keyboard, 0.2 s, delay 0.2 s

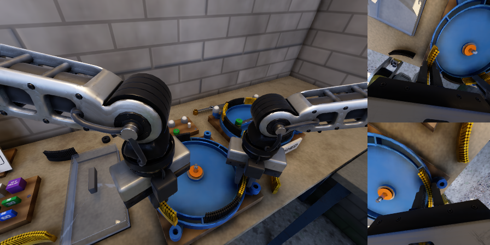R 155 372 225, 0 100 0, 95 0 -32, 17. L -48 304 145, -1 100 0, 81 0 59, 8. Base. Camera 445, 0 63 78, 100 0 0

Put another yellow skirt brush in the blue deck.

R> d7 r22 w3 q6 L> x8
